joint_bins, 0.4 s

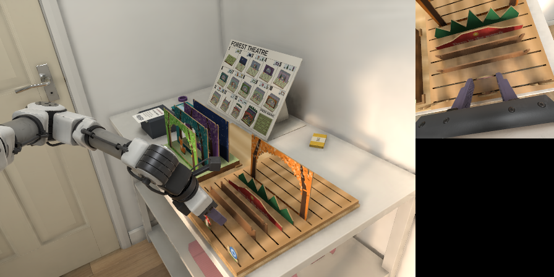R joints -72 76 107 137 -39 -78 -71, 662 2 52, 51 1 -86, 1 -100 -1, 47. Torso joints 681. Base. Camera 408 -507 591, 39 77 -50, 86 -50 -9

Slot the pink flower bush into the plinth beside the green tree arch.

130 125 132 121 133 132 130 109 128 128 128 128
